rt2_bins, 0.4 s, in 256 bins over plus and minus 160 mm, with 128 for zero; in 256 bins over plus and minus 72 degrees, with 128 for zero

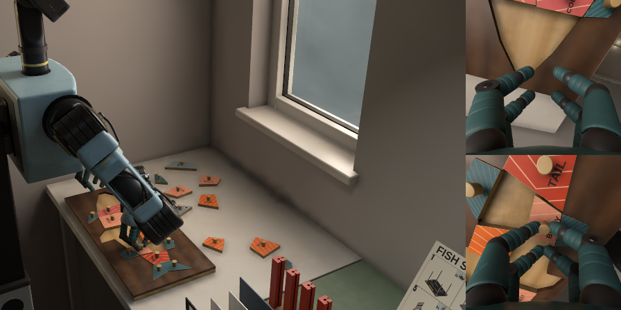R 273 -36 863, 0 0 -100, -92 -39 0, 7, tips 19 -10 131, 19 13 131, -19 6 130, -19 -5 131. L 273 308 898, 0 0 -100, -96 -29 0, 23, tips 19 20 131, 19 -19 131, -19 -19 131, -19 19 131. Base. Camera -293 -1372 1872, 50 74 -44, 84 -55 3

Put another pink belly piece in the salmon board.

0 128 129 128 128 128 128 228 128 118 131 128 141 133 128 139 132 128 117 132 128 128 128 128 128 128 203 128 128 128 128 128 128 128 128 128 128 128 128 128 128 128
